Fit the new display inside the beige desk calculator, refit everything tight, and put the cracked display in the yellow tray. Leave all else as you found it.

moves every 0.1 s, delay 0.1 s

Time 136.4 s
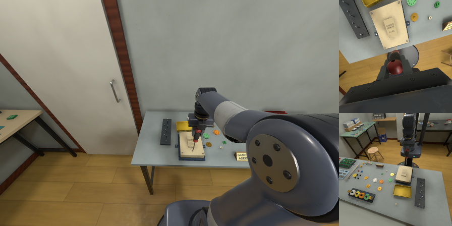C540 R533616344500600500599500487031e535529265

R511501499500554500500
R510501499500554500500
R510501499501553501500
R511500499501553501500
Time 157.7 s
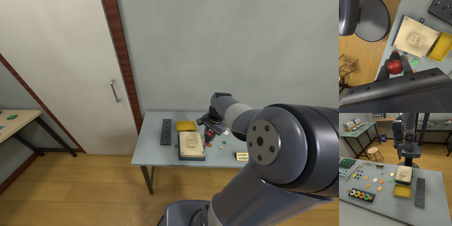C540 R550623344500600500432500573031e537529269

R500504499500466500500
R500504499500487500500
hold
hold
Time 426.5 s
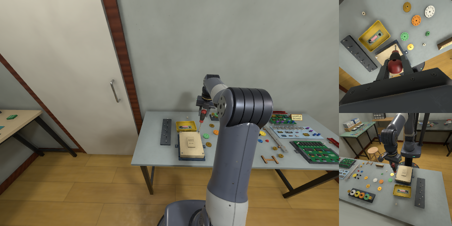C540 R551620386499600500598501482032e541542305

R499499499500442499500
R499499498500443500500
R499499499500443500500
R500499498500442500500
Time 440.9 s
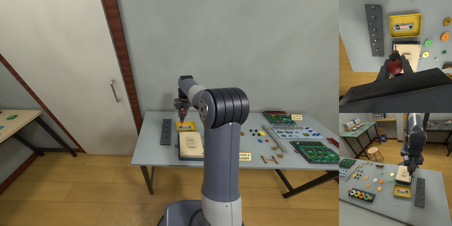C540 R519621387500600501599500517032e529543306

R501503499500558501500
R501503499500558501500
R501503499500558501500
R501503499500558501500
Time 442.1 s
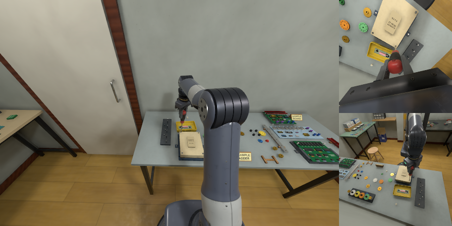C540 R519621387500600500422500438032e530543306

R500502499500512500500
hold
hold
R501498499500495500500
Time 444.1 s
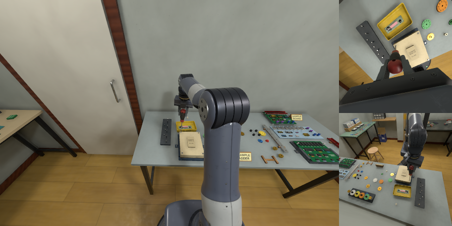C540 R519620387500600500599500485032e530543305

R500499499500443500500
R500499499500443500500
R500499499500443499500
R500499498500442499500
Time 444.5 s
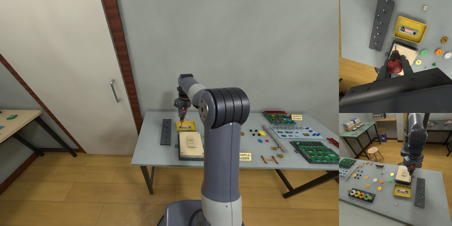C540 R519620387499600500575500566032e529543305

R500499498500442500500
R501499498500443500500
R501500499500446499500
R501501499500458499500
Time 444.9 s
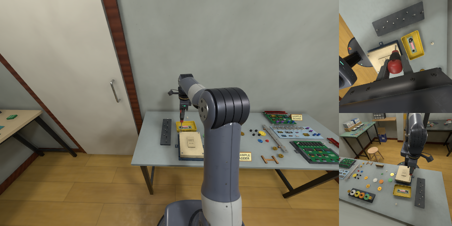C540 R519620387499600500498500600032e529543305

R501503499500474500500
R501505499
R500507499500505500500
R500505499500527500500
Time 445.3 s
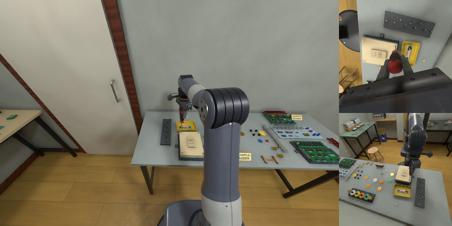C540 R519621387500600500457500590032e529543306

R501504499500547500500
R501504499500556501500
R501504500500558501500
R501504500500558500500
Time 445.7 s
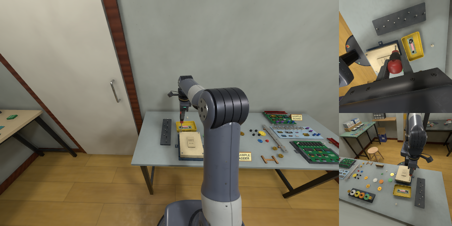C540 R519622387499600501515499599032e529543306

R501504500500558500500
R501504500500558501500
R501504499500558501500
R501504499500558501500
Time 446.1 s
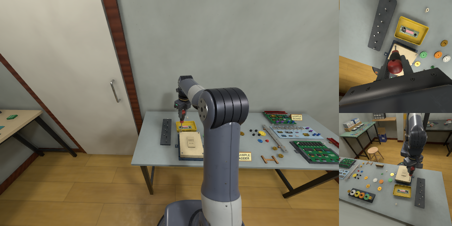C540 R519622387500600501585500553032e529543306

R501504499500558501500
R501504499500557501500
R501504499500558501500
R501504499500558501500
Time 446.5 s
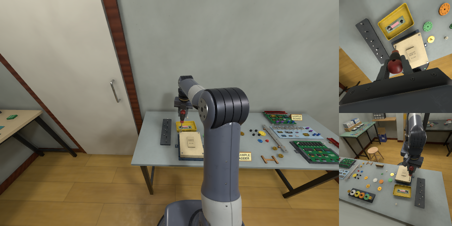C540 R519622387500600501595500470032e529543306

R501504499500557501500
R501504499500558501500
R501503499500558501500
R501503499500557501500
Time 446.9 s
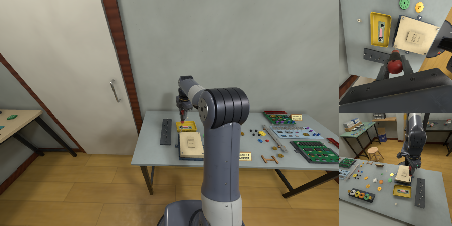C540 R519622387500600501539501408032e529543306

R501503499500558501500
R500503499500558501500
R500503499500558501500
R500503499500558500500
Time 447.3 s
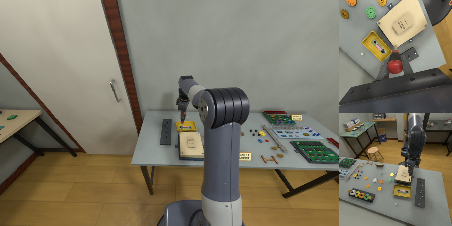C540 R519622387500600500455500411032e530543306

R500503499500554500500
R500503499500533500500
R501503499500513500500
hold
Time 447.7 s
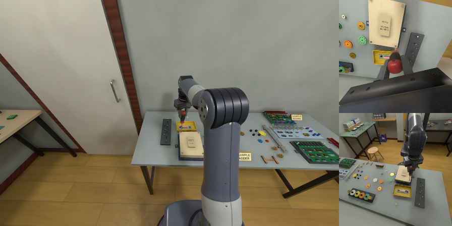C540 R519622387500600500408500461032e529543306

hold
R501498499500495500500
R501493499500489500500
R501492499500482500500
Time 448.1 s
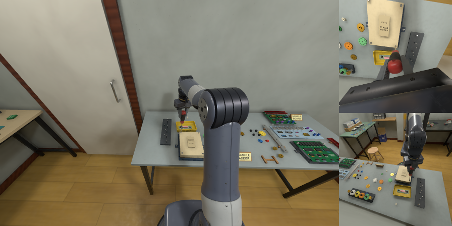C540 R519622387500600500408500461032e529543306

R501496499500474500500
R501498500500461500500
R501499500500449500500
R500499499500444500500
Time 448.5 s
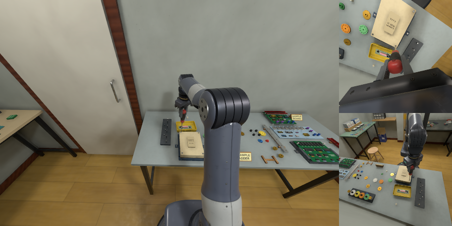C540 R519620387500600500432500427032e530543305

R500499499500443500500
R501499500501442499500
R501499500500443499500
R500499499500442500500
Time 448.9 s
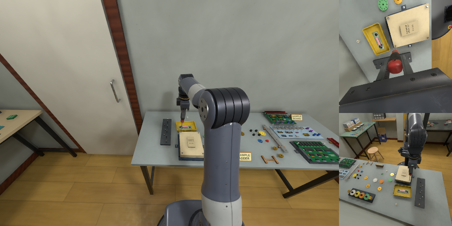C540 R519620387500600500511500401032e530543305

R500499500500443500500
R500499500500444500500
R500500499500443499500
R500499499500443499500
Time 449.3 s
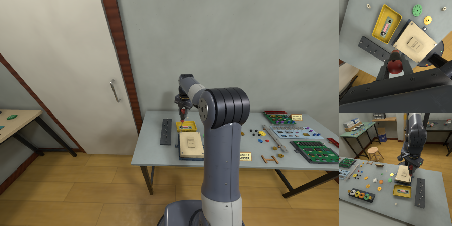C540 R519620387500600500583501444032e530543306

R500499499500443500500
R500499499500442500500
R500499499500443499500
R500499498500442499500
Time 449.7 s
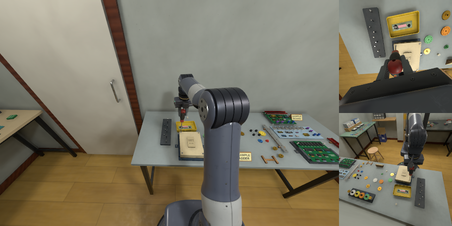C540 R519620387499600500596501528032e530543305

R500499498500443500500
R501499499500443500500
R501499499500443499500
R501499498500442499500
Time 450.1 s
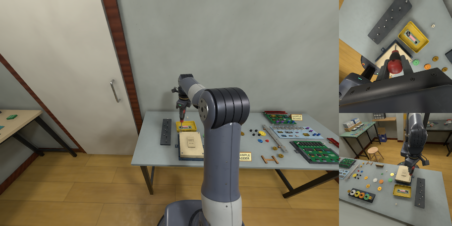C540 R519620387499600500541500591032e529543305

R500499498500445500500
R501501499500459500500
R501503499500475500500
R501506499500491500500
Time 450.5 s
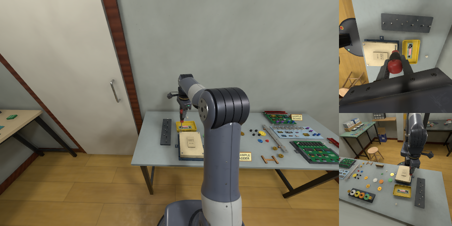C540 R519620387500600500465500594032e529543305

R500507499501505500500
R500505499500527500500
R500504499500547500500
R501504500500556501500
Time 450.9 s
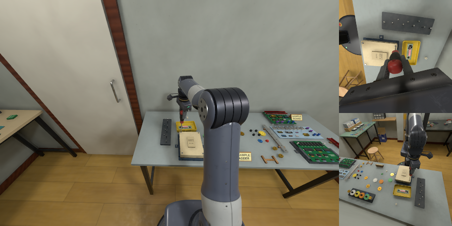C540 R519622387500600500473500596032e529543306

R501504500500557501500
R501504500500558501500
R501504500500558501500
R501504500500558501500
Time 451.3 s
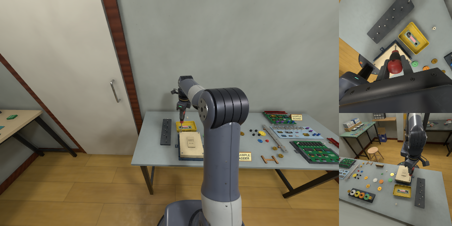C540 R519622387500600501555500584032e529543306

R501504500500558500500
R501504499500557500500
R501504499500558501500
R501504499500558501500
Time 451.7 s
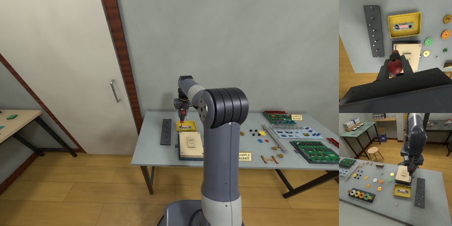C540 R519622387500600501599500513032e529543306

R501503499500558501500
R501503499500558501500
R501503499500558501500
R501503499500558501500
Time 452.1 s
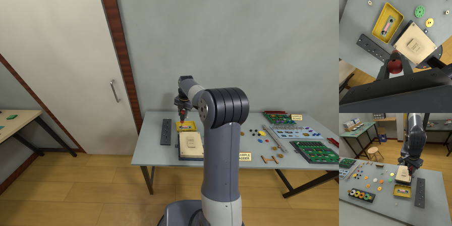C540 R519622387500600501574501433032e529543306

R501503499500558501500
R501503499500558501500
R500503499500558501500
R500503499500558500500
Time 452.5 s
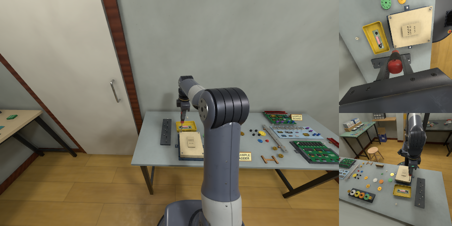C540 R519622387500600500497500400032e530543306

R500503498500558500500
R501503498500558501500
R501503499500554501500
R500503499500534500500
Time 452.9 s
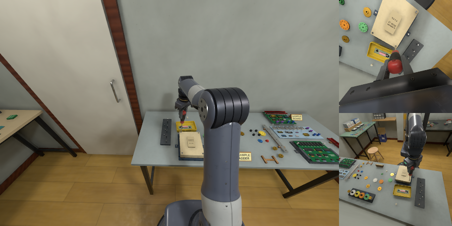C540 R519622387500600500422500438032e530543306

R500503499500513500500
hold
hold
R501498500500495500500
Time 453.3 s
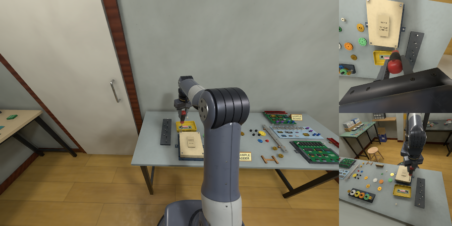C540 R519622387500600500407500464032e529543306

R501493500500489500500
R500492499500482500500
R500496499500474500500
R501499499500461499500
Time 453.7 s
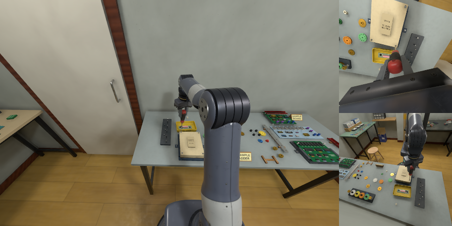C540 R519620387500600500414500449032e530543305

R501499500500449499500
R501498500500444500500
R501499499500443500500
R501499499500443500500
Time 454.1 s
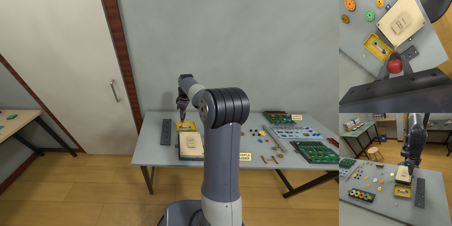C540 R519620387500600500468500405032e529543305

R500499500500443500500
R500499500500442499500
R500499499500443499500
R500499499500443500500
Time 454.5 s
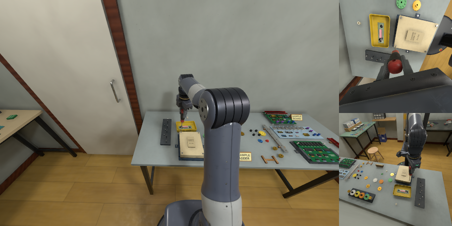C540 R519620387500600500552500415032e529543305

R500499499500443500500
R500499499500443499500
R500499499500443499500
R500500499500443500500
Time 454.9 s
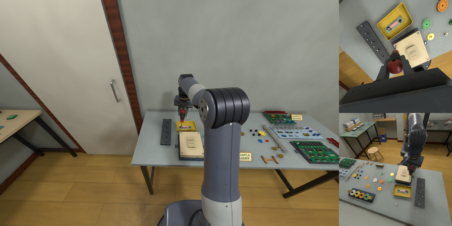C540 R519620387500600500599500485032e529543305

R501500499500444500500
R501499499500443499500
R500499498500442499500
R500499498500443499500
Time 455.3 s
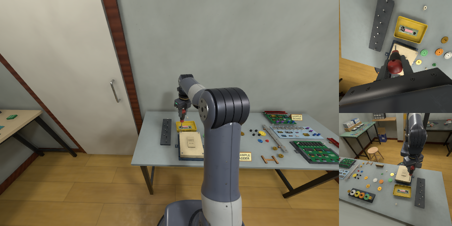C540 R519620387500600500575500566032e529543305

R501499499500443500500
R501499499500443500500
R501499499500445500500
R500500498500458499500
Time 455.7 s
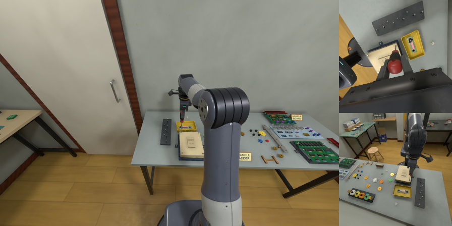C540 R519620387499600500498500600032e529543305

R501503499500474500500
R501506499
R501508499501505500500
R500505499500528500500
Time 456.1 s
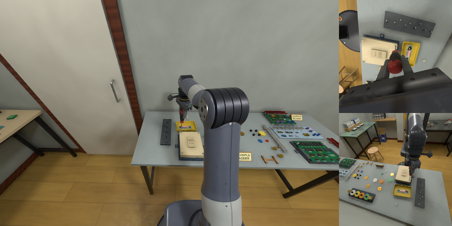C540 R519622387499600500456500590032e529543306

R500504500500547500500
R501504500500555500500
R501504499500557501500
R501504499500558501500
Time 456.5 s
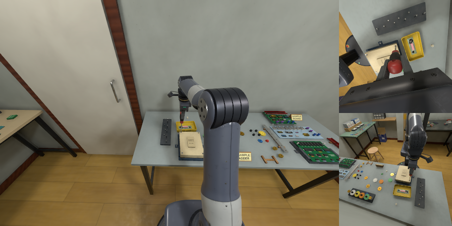C540 R519622387500600500514500599032e529543306

R501504500500558500500
R501504500499558500500
R501504500500558501500
R501504499500558501500
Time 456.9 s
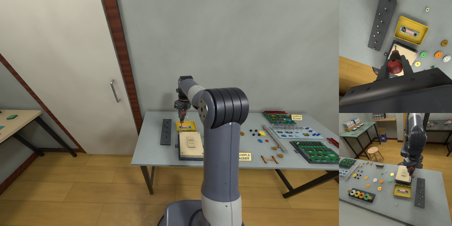C540 R519622387500600501585500553032e529543306

R501504499500558501500
R501504499500558501500
R501503499500558501500
R501503499500558501500
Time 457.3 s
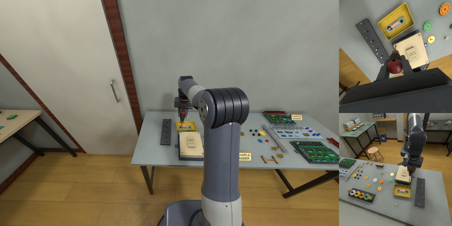C540 R519622387500600501595500470032e529543306

R501503499500558501500
R501503499500557501500
R501503499500557501500
R500503499500558501500
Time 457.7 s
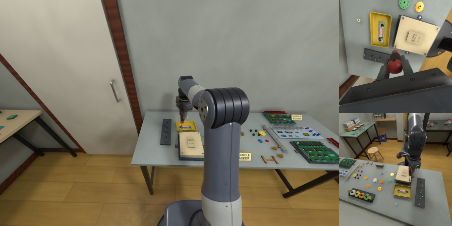C540 R519622387500600501539501408032e529543306

R500503499500558501500
R500503499500557501500
R500503499500558501500
R500503499500559501500
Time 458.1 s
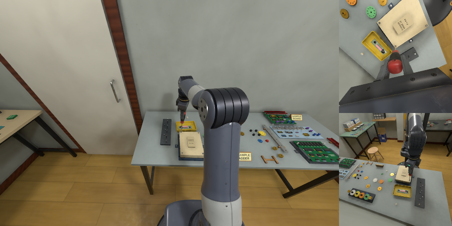C540 R519622387500600501456501410032e529543306

R500503499500553501500
R500503499500534500500
hold
R501503500500503500500
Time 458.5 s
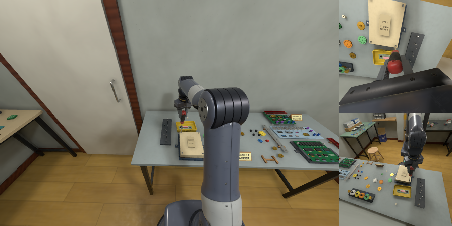C540 R519622387500600500408500462032e529543306

hold
R501502499500500500500
R501498499500495500500
R501494499500490500500
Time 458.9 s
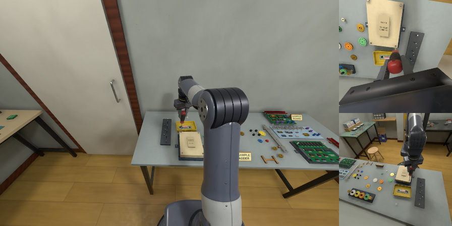C540 R519622387500600500407500463032e529543306

R501492499500482500500
R501495499500474500500
R501498500500461500500
R501499500500449500500
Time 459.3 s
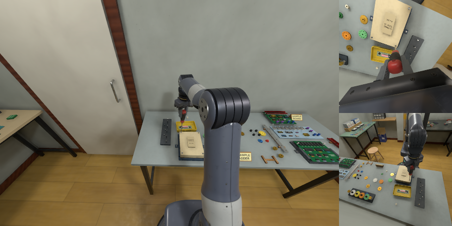C540 R519620387500600500420500440032e530543305

R500499499500444499500
R500499499500443499500
R500499500500442500500
R501500500500443500500
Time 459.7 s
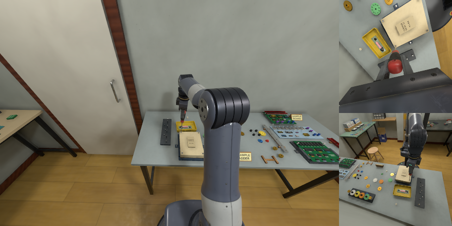C540 R519620387500600500489500401032e529543305

R501500499500443500500
R500499499500443499500
R500499499500443499500
R500499499500442500500
